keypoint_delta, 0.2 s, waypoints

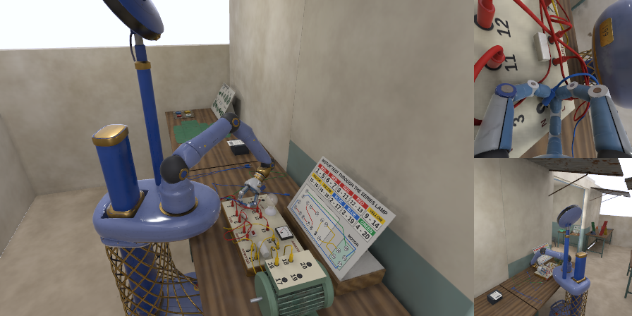R 26 841 1056, -56 57 -60, -83 -40 38, 7, tips 0 -13 133, 9 8 132, -6 9 131. Base. Camera 909, 0 48 88, 100 -1 0

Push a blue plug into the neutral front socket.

R500495512511503496521512489t500509495i492493494m505492495 B500500500
